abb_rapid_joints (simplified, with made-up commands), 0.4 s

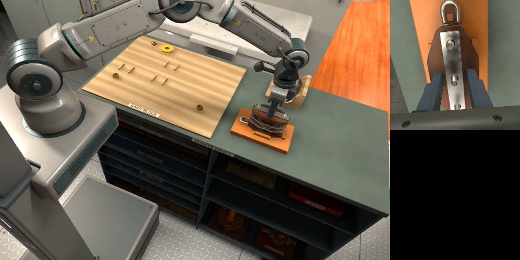R joints 44 64 -27 58 27 63 22, 428 -566 918, -1 -1 -100, 100 -4 -1, 31. Torso joints 586. Base. Camera -315 -535 1585, 62 20 -76, 38 -92 7
MoveAbsJ [44.5,64.4,-27.2,58.2,27.0,62.8,22.1], v10, fine, tool0;
g_MoveTo 30.8;
Set_torso [586.3];
Set_base [0.0,0.0,0.0];

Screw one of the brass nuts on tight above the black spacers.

MoveAbsJ [44.3,62.5,-27.4,58.4,26.4,64.4,21.9], v40, fine, tool0;
g_MoveTo 30.7;
